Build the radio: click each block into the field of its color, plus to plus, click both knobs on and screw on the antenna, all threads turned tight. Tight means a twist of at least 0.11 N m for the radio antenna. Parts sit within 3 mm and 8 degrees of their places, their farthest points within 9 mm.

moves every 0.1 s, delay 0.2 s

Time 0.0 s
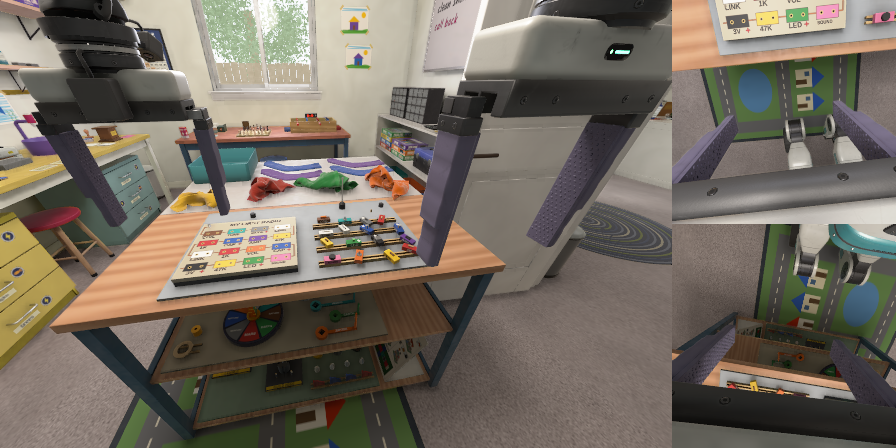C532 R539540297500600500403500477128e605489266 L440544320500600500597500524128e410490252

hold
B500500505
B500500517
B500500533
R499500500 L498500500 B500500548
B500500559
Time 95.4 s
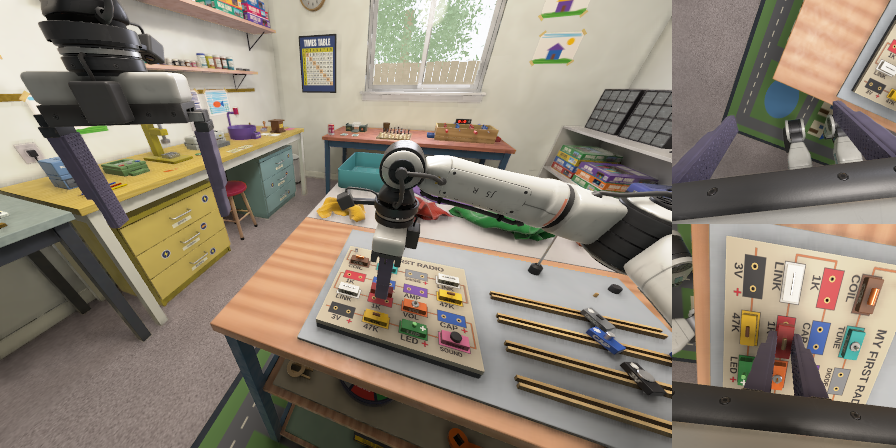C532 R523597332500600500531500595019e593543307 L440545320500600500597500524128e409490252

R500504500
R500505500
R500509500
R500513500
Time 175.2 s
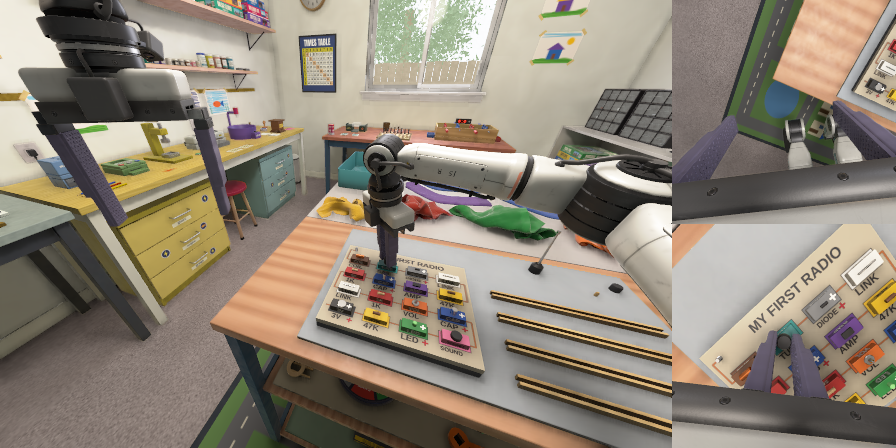C532 R531597356516599506537500407028e582533310 L440544320500600500597500524128e410490252

R500497500
R500492500
R502486499501500500503
R506480498
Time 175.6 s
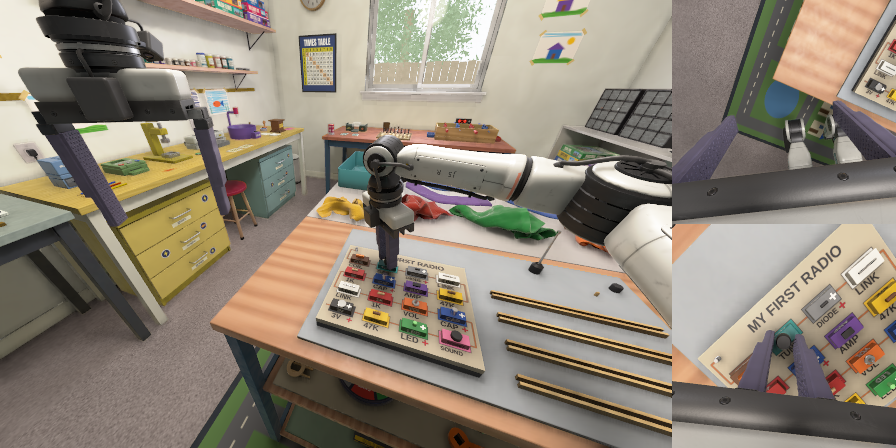C533 R531596356516599506537500407026e582532310 L440544320500600500597500524128e410490252

R517482494500499500500
R532490488
R547497484499498500500e544499479
R556500482
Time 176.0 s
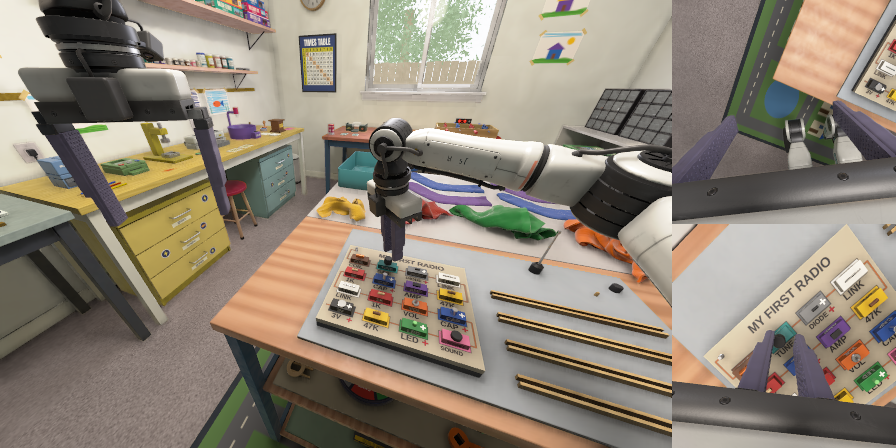C532 R536589354516599507537500407029e590530307 L440544320500600500597500524128e410490252

R560501482500498500500
R561500483500497500500
R562500485
R562500487499498499500
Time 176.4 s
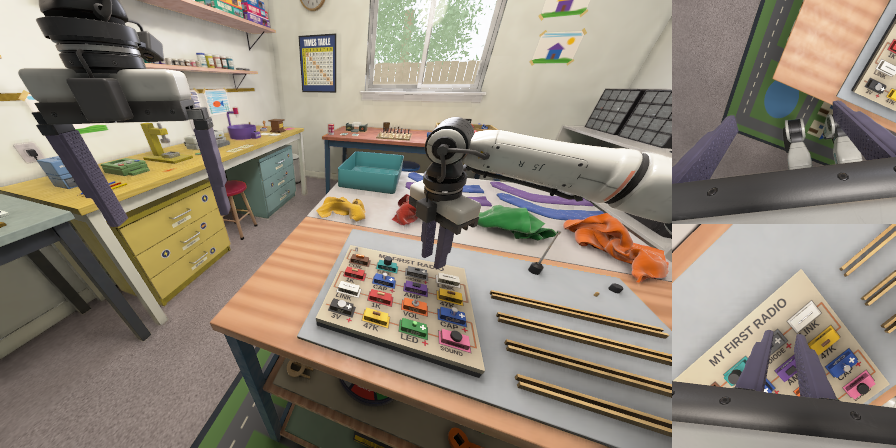C533 R561589347515599508540501409029e612532293 L440544320500600500597500524128e410490252

R562500489499497499500
R562500491
R562500494500498500500
R562500495500498500500
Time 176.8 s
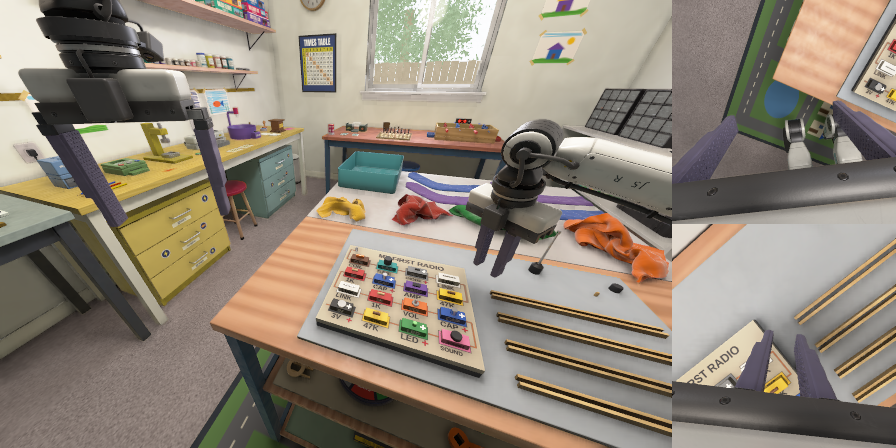C532 R589589342515599508544500410029e626538277 L440544320500600500597500524128e410490252

R563500497500498499500
R563500499500497499500
R563500501
R563501503500498499500
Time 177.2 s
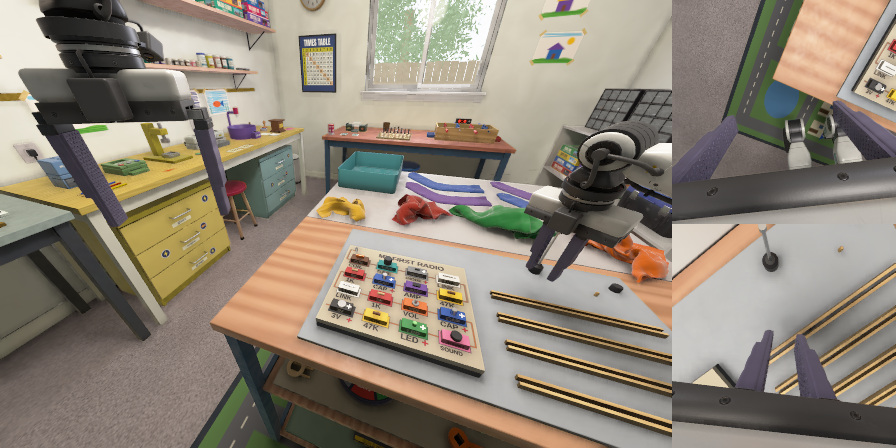C532 R617589340514599508547500412029e632541265 L440544320500600500597500524128e410490252

R563503505500497499500
R563508506
R560513508501498499500
R553516509
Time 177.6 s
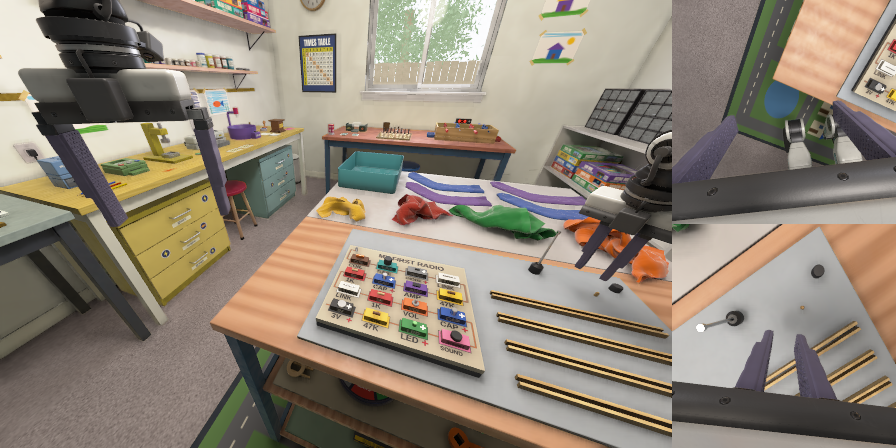C532 R645590342513599508550500413029e632542264 L440544320500600500597500524128e410490252

R540514508501498498500e494495514
R523509506e495495510
R509504504
R502501503
